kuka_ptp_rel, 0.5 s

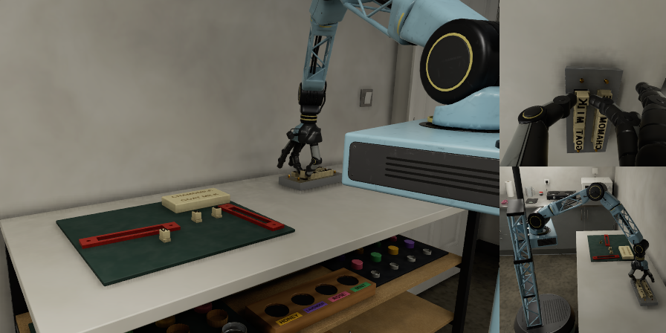R joints 28 57 -14 83 20 39 -40, 696 -469 70, 6 -2 -100, 98 -19 6, 18, tips 0 -22 176, 30 100 174, 0 19 178, -30 101 173. Torso joints 666. Base. Camera -106 765 395, 64 -74 -21, -75 -66 2

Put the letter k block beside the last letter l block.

PTP_REL {A1 0.31, A2 0.50, A3 0.41, A4 0.44, A5 0.45, A6 -1.43, A7 -0.07}
GRIP(2.7)
